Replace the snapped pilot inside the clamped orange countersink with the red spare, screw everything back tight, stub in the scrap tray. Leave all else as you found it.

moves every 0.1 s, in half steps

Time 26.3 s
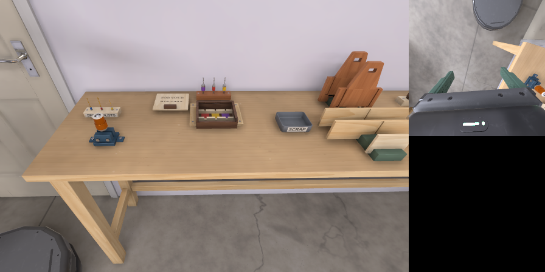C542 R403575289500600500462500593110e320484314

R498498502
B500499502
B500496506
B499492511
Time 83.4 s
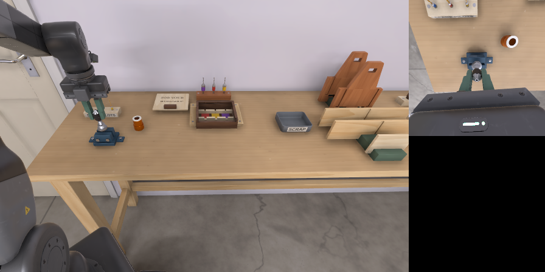C542 R421602382500600500600500508021e425488308

R503438496500524500500
R515442494498532500500
R532460490500538500500
R557486484500546500500
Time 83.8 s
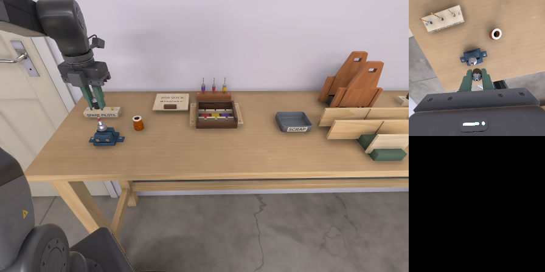C542 R426592380500600501598501481021e428485301

R578508477500554500500
R590526474500560500500
R588540474500564498500
R567564481498562498500
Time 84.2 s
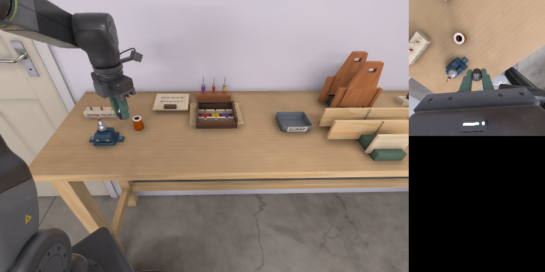C542 R445599375499600500579501439021e433485301

R540584487500556500500
R519594495500546500500
R505592497500536498500
R498574498500524498500
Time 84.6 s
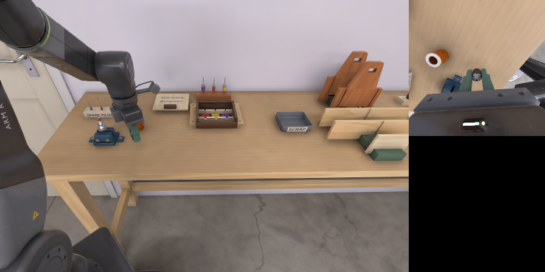C542 R449619374500600500555500416021e434490314

R498552498500512500500
R498534498
R498520500
R498508498
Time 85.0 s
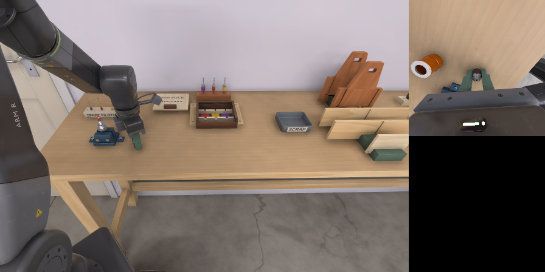C542 R449626374500600500552500415021e434493321

R500500498
hold
hold
R500500498502500500521
hold
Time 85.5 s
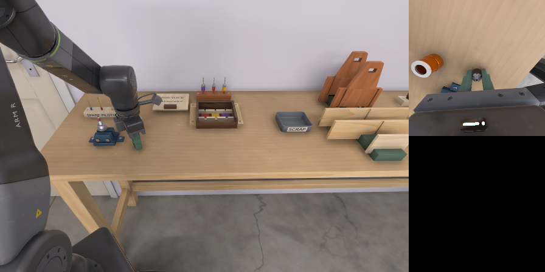C542 R449626374499600500552500415021e434493321

hold
hold
hold
hold
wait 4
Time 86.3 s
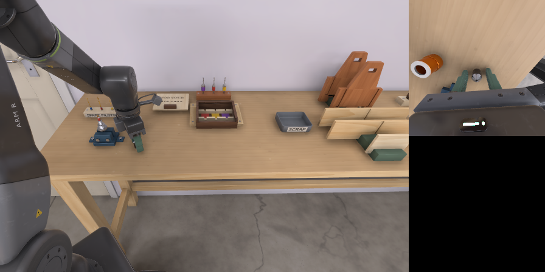C542 R449626374499600500552501415042e434493321

R496498499
hold
hold
hold
R500488498
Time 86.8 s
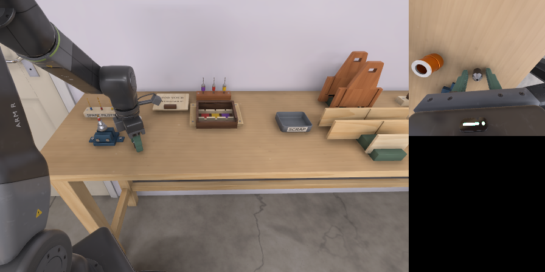C542 R449626375499600500552501415042e434493321

R500472498
R501446496
R498422498
R492404501500498500500
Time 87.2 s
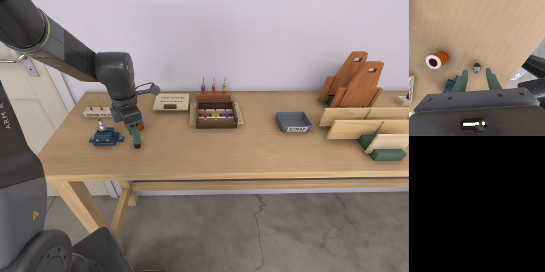C542 R449618374499600501552501415042e434489312

R479398503498494500482
R454412510498488500500
R429434516500482500500
R410458522500476500500
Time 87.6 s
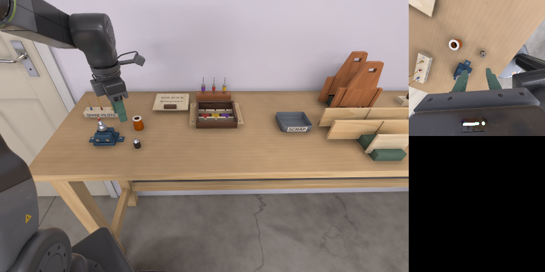C542 R442598376500600500558500418042e432485301

R406476523500476500500
R423496519500482500500
R445514515500488502500
R471540508502492502500
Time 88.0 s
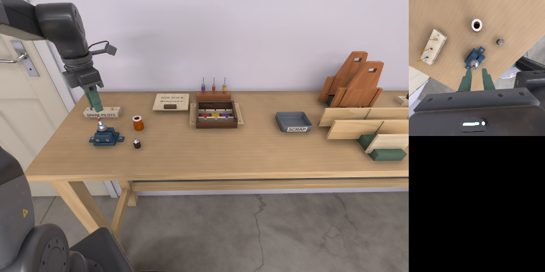C542 R422595381500600500571500429024e426486304

R490556501
R498548498
R500532498500500500476
R500516498
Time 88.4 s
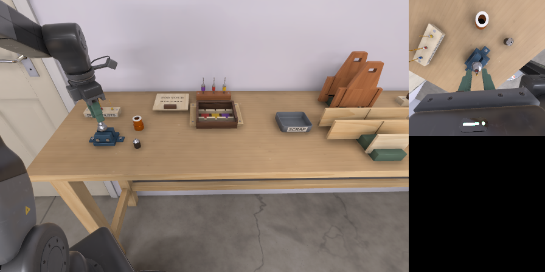C542 R421605382500600500572500430024e424488309

hold
hold
hold
hold
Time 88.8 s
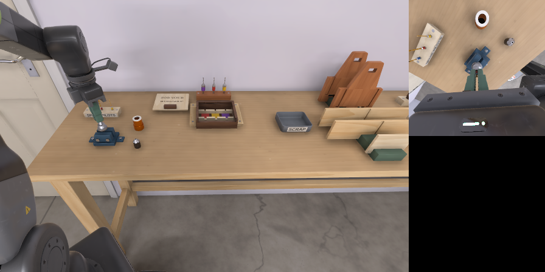C542 R421606382500600500572500430006e424488310

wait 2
R500486498
R500470498500502500500
R500448498502508498500
R504432499503516496500
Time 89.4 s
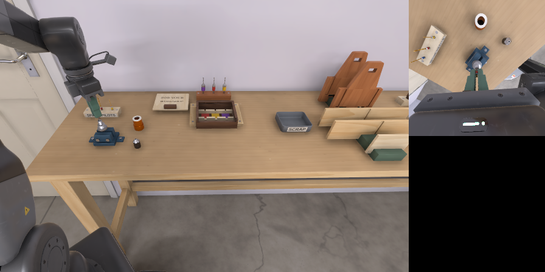C542 R421599382500600501570500428005e425487306

R520430501505524497500
R540444506505530497500
R569468512505538497500
R594488517507546497500
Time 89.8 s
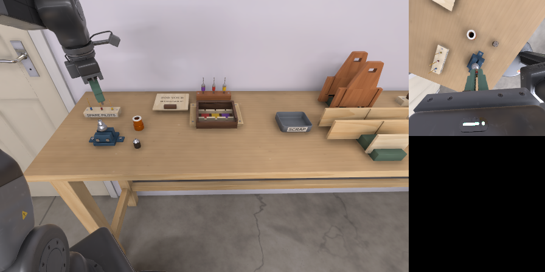C542 R430587384503600504551501414005e429485300

R610498520509552495500
R616498520509554495500
R618498521510554497500
R620500521510552497500
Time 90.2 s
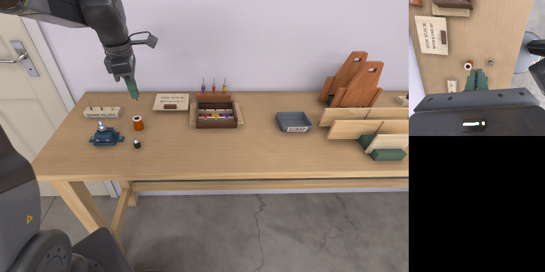C542 R452587388507599507518506402005e435486303

R618500521510552497500
R618500523512552498500
R618498521512550498500
R618498521512548500500
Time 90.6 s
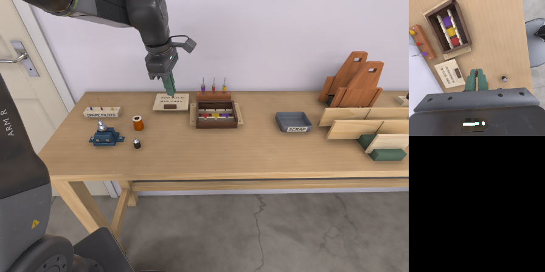C542 R479587393512599512478514403005e443488310

R618498521512546500500
R618498523512546500500
R616498522514546500500
R616500520514544500500
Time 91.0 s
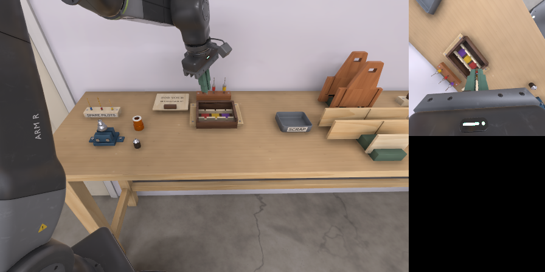C542 R508587399516597516442523422005e453493317

R616498520514542500500
R616498520514540500500
R616498520514540502500
R616498520516538502500
